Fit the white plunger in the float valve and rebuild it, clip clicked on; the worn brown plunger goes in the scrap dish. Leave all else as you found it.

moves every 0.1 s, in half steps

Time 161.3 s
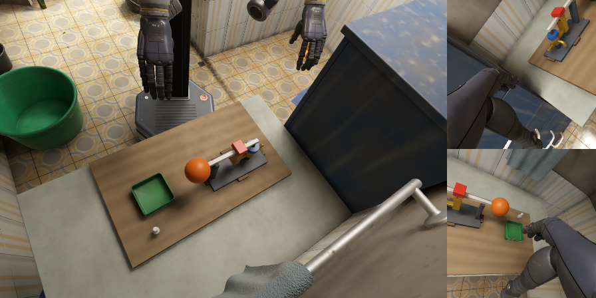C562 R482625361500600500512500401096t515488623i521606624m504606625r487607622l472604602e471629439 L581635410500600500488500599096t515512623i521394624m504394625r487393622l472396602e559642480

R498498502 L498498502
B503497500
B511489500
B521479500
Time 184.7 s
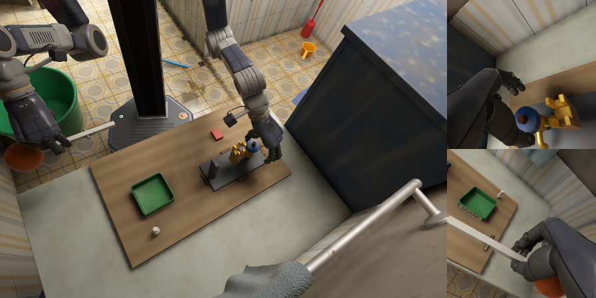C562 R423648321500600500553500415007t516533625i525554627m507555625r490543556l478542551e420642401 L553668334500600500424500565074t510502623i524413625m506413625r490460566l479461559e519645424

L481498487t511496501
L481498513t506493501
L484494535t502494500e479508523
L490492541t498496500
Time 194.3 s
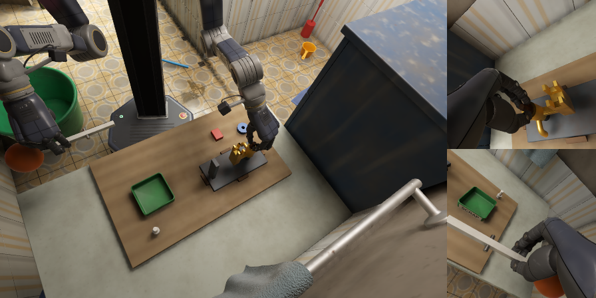C562 R423648321500600500553500415007t516533625i525554626m507555626r490543556l478542551e420642401 L550665339500600500429500570008t515467624i524444626m506444625r490460566l478461560e515647427

L498498502t500495500i500505500m500505500
L498496502t500500499i500505500m500505500
L498482502t500495499i499502499m500502499
L498466502t501489497i499503498m499503498r500500497l501499498
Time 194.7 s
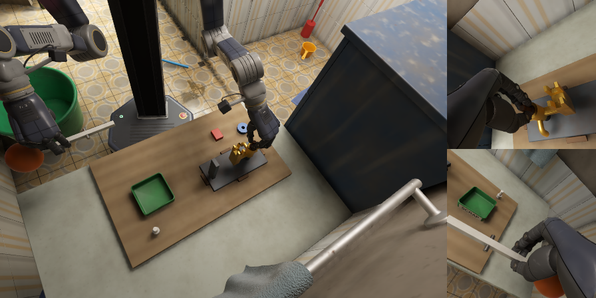C562 R423648321500600500553500415007t516533625i525554626m507555626r490543556l478542551e420642401 L550662339500600500429500570005t515467625i524447626m507446626r490460566l478461560e516647427

L498448502t502484495i498504497m499504497l501499497
L498432500500502500500r500500497
L494412498500506500500t501487496i498508498m500507497r500500497l501500498e562474463
L486406497500510500500i498509497r500500497l501500498
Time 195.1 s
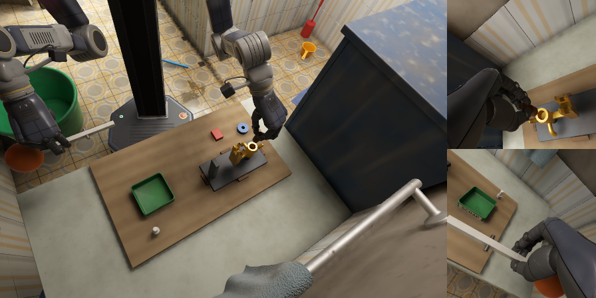C562 R423648321500600500553500415007t516533625i525554626m507555626r490543556l478542551e420642401 L549649339500600500430500572003t516463624i524445626m506446625r490460563l479460557e525643421

L455438484500512500500t500489497r500500497l500500498
L420478468500512500500
L404510460502512500500t501487496i499507498r500499497l500500498
L402530461500510500500
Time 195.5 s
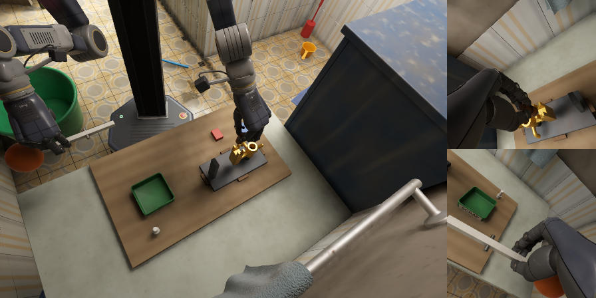C562 R423648321500600500553500415007t516533625i525554626m507555626r490543556l478542551e420642401 L532643332500600500438500578003t515464625i524447626m506446626r490460559l479460554e528640413

L404538460500510502500r500499498l500499498e481502481
L404538460500510500500e487498475
L406536460498510500500i498506497r500499498l500499498e485496471
L404536460498510500500e482494467
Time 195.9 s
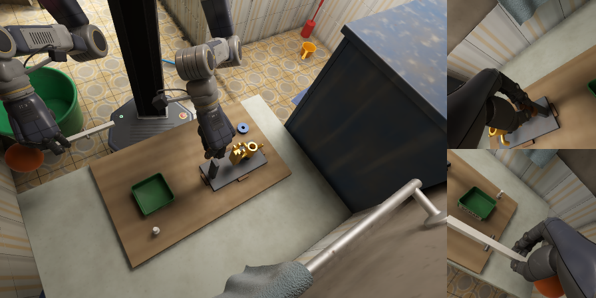C562 R423648321500600500553500415007t516533625i525554626m507555626r490543556l478542551e420642401 L511652322500600500444500583003t515464625i524447626m507446626r490459557l478459552e524640407

L404536462500508500500e482492461
L404536462500508500500r499498499l500499499e480490457
L404536460498510500500e476488455
L406538460498510502500e474486455
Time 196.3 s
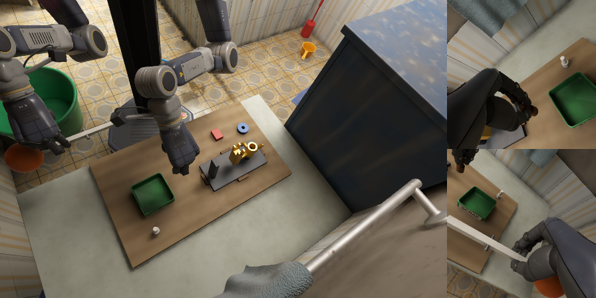C562 R423648321500600500553500415007t516533625i525554626m507555626r490543556l478542551e420642401 L490660313501600500450500586003t515464624i524447625m507446626r490457556l478458550e519638398

L414544464500510502500
L424550469500510500500
L453546484498508500500
L484536495
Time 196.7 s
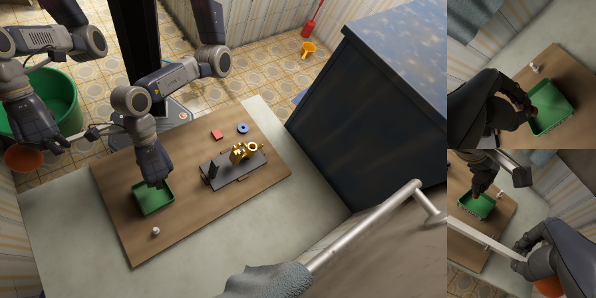C562 R423648321500600500553500415007t516533625i525554626m507555626r490543556l478542551e420642401 L476671308500600500455500589003t515464624i524447625m507446626r489457556l478458550e513636391

L498522502
hold
L502500502500502500500
hold
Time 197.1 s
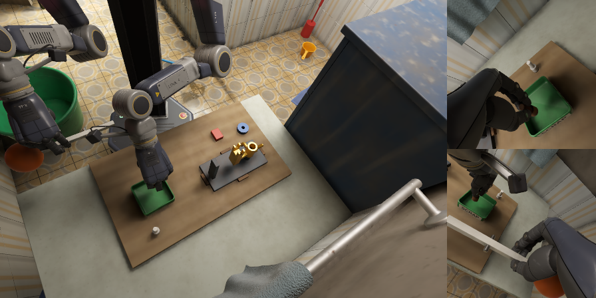C562 R423648321500600500553500415007t516533625i525554626m507555626r490543556l478542551e420642401 L476673308500600500456500590003t515464624i524447625m507446626r489457556l478458550e513637393

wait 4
L502498502
hold
hold
hold
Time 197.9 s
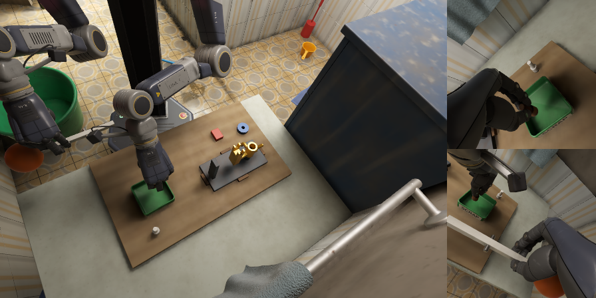C562 R423648321500600500553500415007t516533625i525554626m507555626r490543556l478542551e420642401 L477672308500600500456500590003t515464624i524447625m507446626r489457556l478458550e513637393

Rt502518494i497490496 L498502500
L496508496
L498518498
L498526500
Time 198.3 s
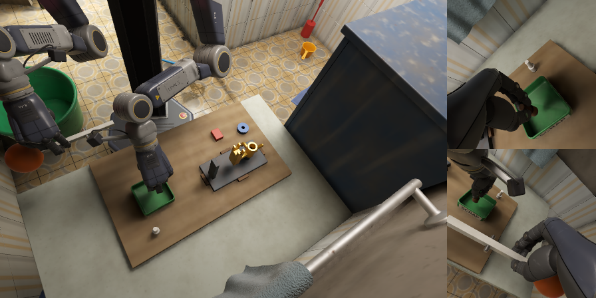C562 R423648321500600500553500415007t516533625i525554626m507555626r490543556l478542551e420642401 L476676307500600500456500590003t515464624i524447625m507446626r489457556l478458550e513637393

L498530502
L500526502
L500520502
L500514502
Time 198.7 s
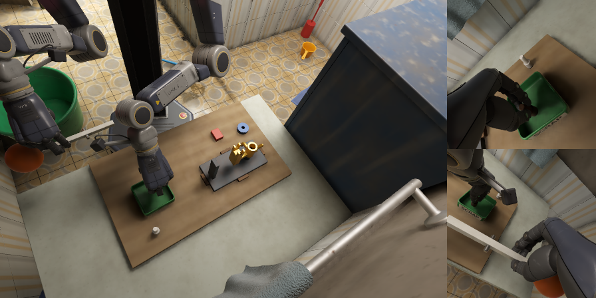C562 R423648321500600500553500415007t516533625i525554626m507555626r490543556l478542551e420642401 L476681307500600500456500590003t515464624i524447625m507446626r489457556l478458550e512638394

L500508502
L500502502
hold
hold
L500500502t500493498i499503499m500504498
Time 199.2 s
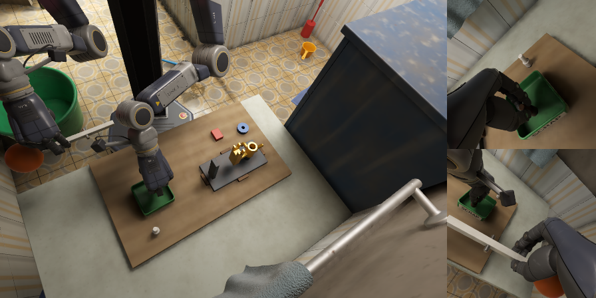C562 R423648321500600500553500415007t516533625i525554626m507555626r490543556l478542551e420642401 L476682307500600500456500590003t515464625i524447625m507446626r489457556l478458550e512638394

Lt500499500i500501500m500501500
Lt500502500i500498500m500498500
L500496502t500503500i500497500m500497500
L500482502t500503500i500496500m500496500
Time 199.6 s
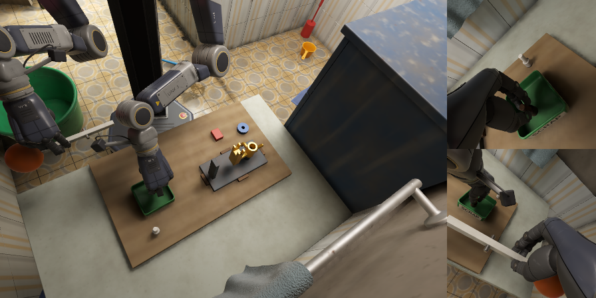C562 R423648321500600500553500415007t516533625i525554626m507555626r490543556l478542551e420642401 L476681307500600500456500590008t515467625i524444626m507444626r489457556l478458550e512638394

L500466500t500507500i501490500m500490500r500501502l500501501e507490488
L502450492500504500500t500514500i500483500m500483500r501504504l501502505
L503444476500508500500t500510500r500501505l501501504
L507468442500512500500r500501503l501501506
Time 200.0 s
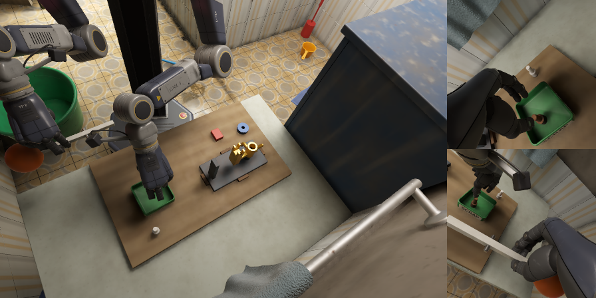C562 R423648321500600500553500415007t516533625i525554626m507555626r490543556l478542551e420642401 L477671303500600500460500592036t515479625i524428626m507428626r490459560l478460555e513635390

L514498409500514500500r500499505
L517510397500514500500l501501504
L515510401498514500500l500500502
L511506425498510500500r500500502l500500501
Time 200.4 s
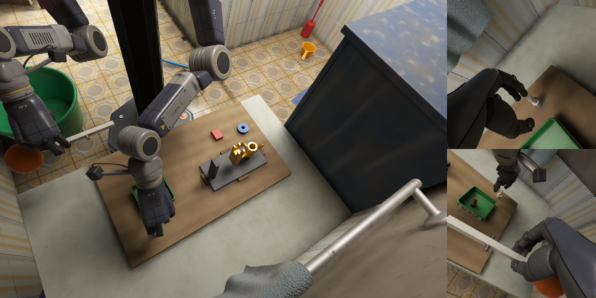C562 R423648320500600500553500415007t516533625i525554626m507555626r490543556l478542551e420642401 L480674281501600501469499595038t515480625i524427626m507426626r490459564l478461559e510625377

L506504454498506500500
L503502480r500501501
L502500496498502500500r500501501
L500498502
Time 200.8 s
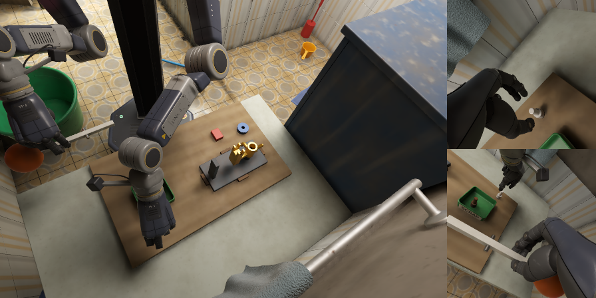C562 R423648321500600500553500415007t516533625i525554626m507555626r490543556l478542551e420642401 L481674276500600500472500596038t515480625i524427626m507426626r490460566l478461559e508621373

hold
L500500502t500494500i500505500m500505500
L500510502t500493500i500506500m500506500
L500520504i500506500m500506500e500498498
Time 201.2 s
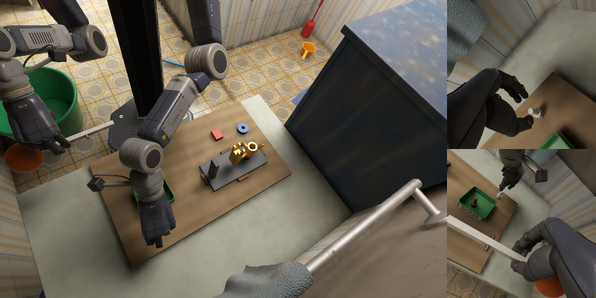C562 R423648321500600500553500415007t516533625i525554626m507555626r490543556l478542551e420642401 L481675276500600500472500596030t515475625i524431626m507430626r490460566l478461559e508621373

L502528504500500502500t500494500i500506500m500506500
L502530502t500494500i500506500m500506500
L500526502i500506500m500506500
L500520502t500494500i500506500m500506500
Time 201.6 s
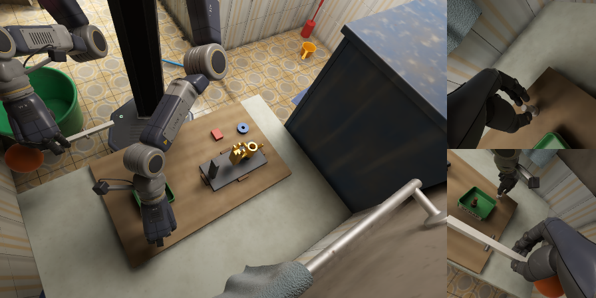C562 R423648321500600500553500415007t516533625i525554626m507555626r490543556l478542551e420642401 L481682276500600500472500596014t515468625i524439626m507438626r490460566l478461559e507621374

Lt500494500i500506500m500506500
Lt500494499i500507499m500506499
Lt500494499i499507499m500506499
Lt500499499i499502499
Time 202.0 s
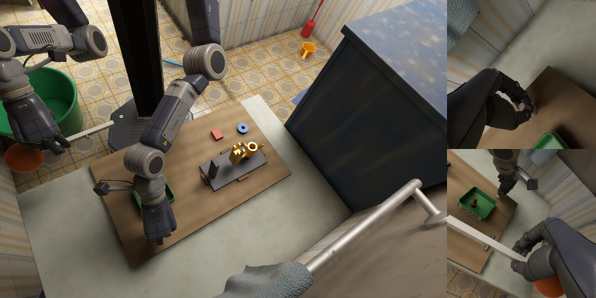C562 R423648321500600500553500415007t516533625i525554626m507555626r490543556l478542551e420642401 L481683276500600500472500596005t515464625i524445626m507444626r490460566l478461559e507621374

Lt501494498i499502499m499502499
Lt501488496i499504498m499503498r500500497l501500498
L500496502t502484495i499506498m499505497
Ri498491496m498491495 L500484502t501486495r500500497l501500497
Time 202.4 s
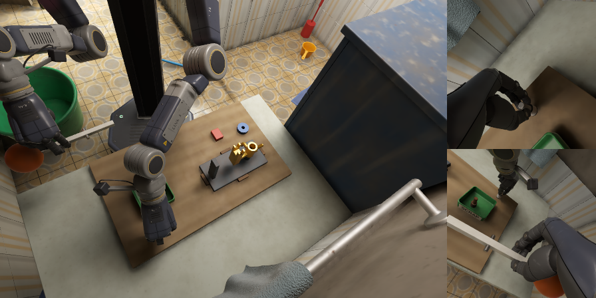C562 R423648321500600500553500415007t516533625i525554626m507555626r490543556l478542551e420642401 L481683276500600500472500596003t515462624i524444625m506445625r490460564l479460558e507621374

L502468506500498500500i498507498r500500497
L513450515500494500500t501488496r500500497l500500498
Ri497491497m500493496 L529440531500492500500t501489496i498508497m500506497r500500497l500500498
L548444548500490500500
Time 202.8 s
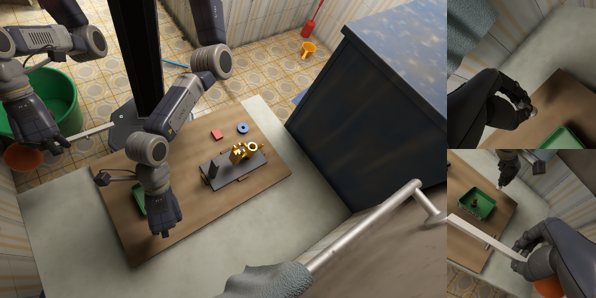C562 R423648321500600500553500415007t516533625i525555626m505555625r490543556l478542551e420642401 L485671281499600500467500595002t515462624i524444626m506445625r490460560l479460555e512623376

L563456561500490500500r500499497l500499498
L571460567500490500500e550528552
L571462567502490500500l500499498
L569462567502490498500r499499498l500499498
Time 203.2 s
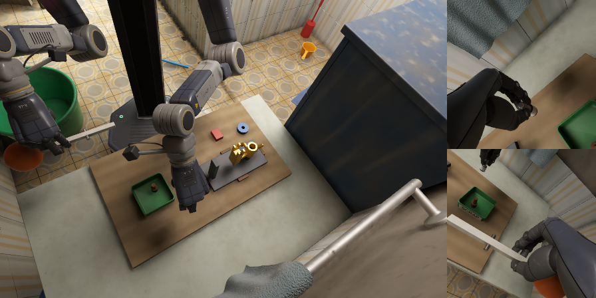C562 R423648321500600500553500415007t516533625i525555626m506555625r490543556l478542551e420642401 L501662295499600499460500592002t515462624i524445625m506445625r490459558l478459552e522630388

L569462567502490498500
L569462569502490500500
L569462569502490500500r500498499
L569462567502490500500e522512545
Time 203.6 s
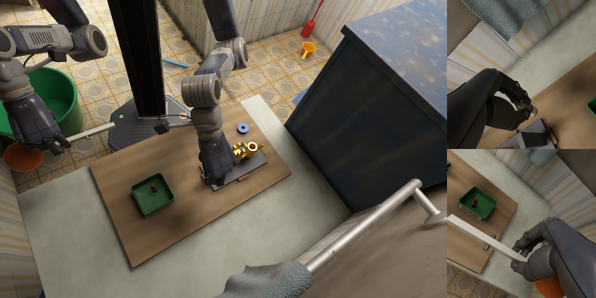C562 R423648321500600500553500415007t516533625i525555626m506555625r490543556l478542551e420642401 L516654309500600499453500588002t515462624i524445625m506445625r490458556l478459551e527635399

L569462567502490500500e522510543
L569462567502492500500e516510541
L569460567502492500500e512508537
L569460567500490498500e512506535
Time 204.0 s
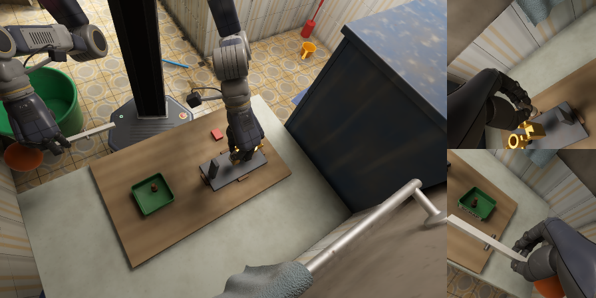C562 R423648321500600500553500415007t516533625i525555626m506555625r490543556l478542551e420642401 L532645323500600499447500585002t515462624i524445625m506445625r490457556l478459551e531637409

L567466567500488498500e512506533
L567484567502488500500e502510538
Rt501517494i497490496 L565508563502486500500e488516545
L548544548502486500500
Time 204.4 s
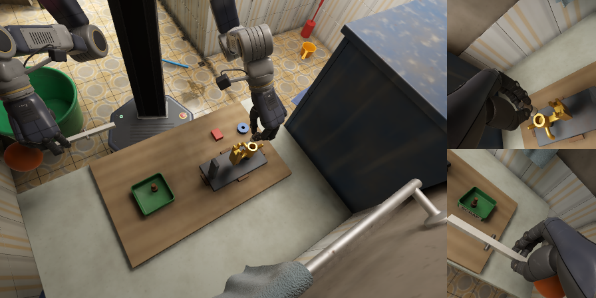C562 R423648321500600500553500415007t516533625i524555626m506555625r490543556l478542551e420642401 L547645337500600500438500579002t515462624i524445625m506445625r490457556l478459551e531640419

L527570529500488500500
L511562512500490498500
L502540504
L498520502
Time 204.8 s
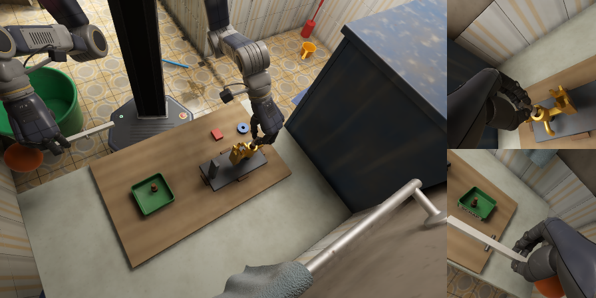C562 R423648321500600500553500415007t515533625i524554626m506555625r490543556l478542551e420642401 L550656339500600500434500575002t515462624i524445625m506445625r490457556l478459551e521645426

hold
hold
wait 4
L498498500t500489496m500505498
hold
